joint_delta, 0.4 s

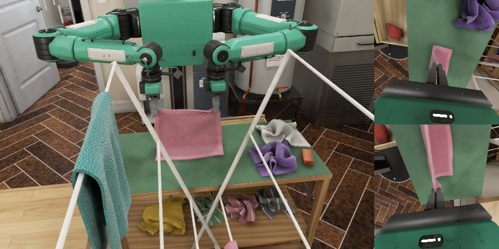R joints 94 35 -94 108 92 -88 -17, 545 -120 1009, 1 -1 -100, 100 -2 1, 3. L joints 89 33 -88 105 -91 91 162, 553 100 1004, 0 0 -100, 100 -2 0, 4. Torso joints 652. Base. Camera 1498 -81 1531, -85 7 -53, 10 99 -4

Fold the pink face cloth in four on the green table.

R479516474569467529556498 L471518482567467478549496 T503 B500500500
